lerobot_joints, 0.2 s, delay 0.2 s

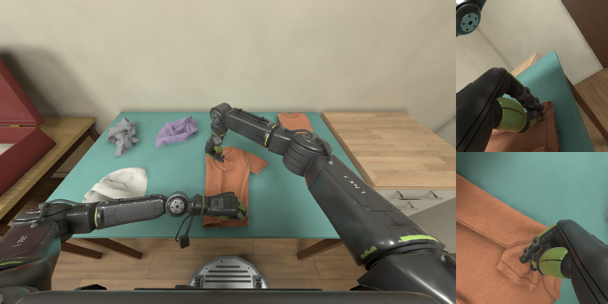R joints 76 -1 -82 50 79 -80 -37, 534 29 845, -3 -46 -89, 5 89 -46, 0, tips 15 58 120, 26 47 124, 4 44 120, -10 41 62, -21 40 56. L joints 44 44 -87 118 98 -13 -53, 289 -44 825, 3 -58 -82, -5 82 -58, 0, tips 14 -37 125, 23 -47 125, 7 -50 127, -10 -43 56, -22 -42 51. Torso joints 402. Base. Head 0 48. Camera 102 3 1369, 67 0 -74, 0 -100 0
{"right_j1.pos": 75.9, "right_j2.pos": -1.4, "right_j3.pos": -81.6, "right_j4.pos": 50.2, "right_j5.pos": 79.4, "right_j6.pos": -79.9, "right_j7.pos": -36.6, "right_grip.pos": 0, "right_thumb_x.pos": 15.0, "right_thumb_y.pos": 57.9, "right_thumb_z.pos": 119.8, "right_index_x.pos": 25.6, "right_index_y.pos": 47.2, "right_index_z.pos": 123.8, "right_middle_x.pos": 4.1, "right_middle_y.pos": 44.4, "right_middle_z.pos": 120.4, "right_ring_x.pos": -9.9, "right_ring_y.pos": 41.1, "right_ring_z.pos": 61.7, "right_little_x.pos": -21.4, "right_little_y.pos": 40.0, "right_little_z.pos": 55.6, "left_j1.pos": 44.1, "left_j2.pos": 44.4, "left_j3.pos": -86.7, "left_j4.pos": 117.7, "left_j5.pos": 97.6, "left_j6.pos": -13.1, "left_j7.pos": -52.6, "left_grip.pos": 0, "left_thumb_x.pos": 14.0, "left_thumb_y.pos": -36.9, "left_thumb_z.pos": 125.3, "left_index_x.pos": 23.4, "left_index_y.pos": -47.1, "left_index_z.pos": 124.7, "left_middle_x.pos": 6.9, "left_middle_y.pos": -49.9, "left_middle_z.pos": 126.8, "left_ring_x.pos": -10.0, "left_ring_y.pos": -43.4, "left_ring_z.pos": 55.8, "left_little_x.pos": -21.7, "left_little_y.pos": -41.7, "left_little_z.pos": 51.2, "t1.pos": 401.7, "forward.pos": 0.0, "left.pos": 0.0, "turn_left.pos": 0.0, "pan.pos": 0.1, "tilt.pos": 47.9}

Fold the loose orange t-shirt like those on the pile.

{"right_j1.pos": 73.7, "right_j2.pos": 14.0, "right_j3.pos": -75.1, "right_j4.pos": 70.0, "right_j5.pos": 80.6, "right_j6.pos": -75.1, "right_j7.pos": -25.9, "right_grip.pos": 56, "right_thumb_x.pos": 14.9, "right_thumb_y.pos": 12.1, "right_thumb_z.pos": 124.0, "right_index_x.pos": 24.0, "right_index_y.pos": 81.7, "right_index_z.pos": 125.1, "right_middle_x.pos": 5.7, "right_middle_y.pos": 81.4, "right_middle_z.pos": 124.9, "right_ring_x.pos": -9.9, "right_ring_y.pos": 41.7, "right_ring_z.pos": 64.2, "right_little_x.pos": -21.8, "right_little_y.pos": 40.1, "right_little_z.pos": 59.0, "left_j1.pos": 44.0, "left_j2.pos": 44.4, "left_j3.pos": -86.6, "left_j4.pos": 117.8, "left_j5.pos": 97.7, "left_j6.pos": -13.1, "left_j7.pos": -52.8, "left_grip.pos": 0, "left_thumb_x.pos": 19.9, "left_thumb_y.pos": -75.5, "left_thumb_z.pos": 106.3, "left_index_x.pos": 18.7, "left_index_y.pos": -32.5, "left_index_z.pos": 117.5, "left_middle_x.pos": 3.9, "left_middle_y.pos": -30.2, "left_middle_z.pos": 114.5, "left_ring_x.pos": -10.2, "left_ring_y.pos": -43.7, "left_ring_z.pos": 55.6, "left_little_x.pos": -21.3, "left_little_y.pos": -41.4, "left_little_z.pos": 51.5, "t1.pos": 401.7, "forward.pos": 0.1, "left.pos": 0.0, "turn_left.pos": 0.0, "pan.pos": 0.3, "tilt.pos": 47.9}
